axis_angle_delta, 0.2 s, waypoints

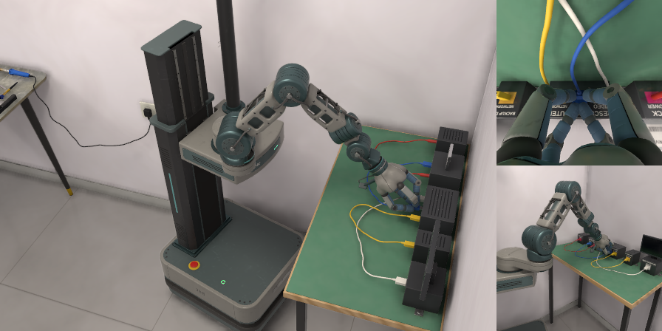R 700 87 61, 69 18 -70, 30 81 51, 9, tips 0 -20 157, 21 0 156, 0 9 152, -10 0 152. Camera 1088 -1202 1401, -47 58 -67, 81 59 -6

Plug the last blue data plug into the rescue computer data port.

position: -0.2 -0.1 0.0; rotation: 0.19 -0.52 0.83 0.5; gripper: 0.0; thumb: 0.0 1.6 -0.8; index: -2.7 0.2 -1.5; middle: 0.0 -1.4 -0.9; ring: 1.4 0.0 -0.9
